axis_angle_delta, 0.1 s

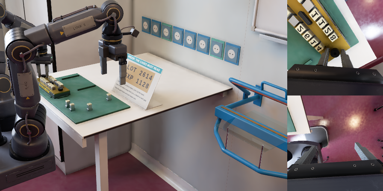R 294 -421 338, 0 0 -100, 0 -100 0, 110. L 369 422 56, 0 0 -100, -74 68 0, 32. Base. Camera -364 -1476 818, 55 73 -41, 80 -60 1

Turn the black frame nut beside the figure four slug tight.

right position: 0.0 0.0 0.0; rotation: -0.01 -1.00 0.01 0.1
left position: 0.0 0.1 0.0; rotation: 0.00 0.00 1.00 23.0
base: 0.0 0.0 0.0
